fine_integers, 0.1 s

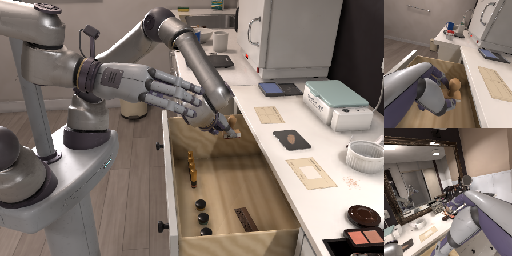R 475 -162 1157, 56 62 -55, 82 -49 29, 106, tips 16 -12 136, 28 115 137, 5 116 138, -18 116 134. L 519 203 891, 57 42 -71, 67 -74 10, 1, tips 17 -34 136, 24 -70 137, 5 -32 79, -11 -28 70. Camera 702 -756 1422, -27 84 -47, 95 31 0
47548,-16173,115709,-21383,-14369,-13566,10560,1639,-1215,13572,2838,11469,13733,550,11575,13786,-1762,11578,13387,51875,20290,89063,-25349,-10384,-10993,66,1669,-3363,13612,2412,-6981,13750,550,-3176,7898,-1099,-2758,7023

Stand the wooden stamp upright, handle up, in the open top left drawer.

47573,-16169,115696,-21383,-14368,-13563,10560,1639,-1214,13573,2838,11469,13733,550,11575,13786,-1762,11577,13388,52349,20443,84161,-25359,-10374,-10975,0,1957,-4971,13105,2228,-5360,13188,550,-3143,7946,-1095,-2758,7008
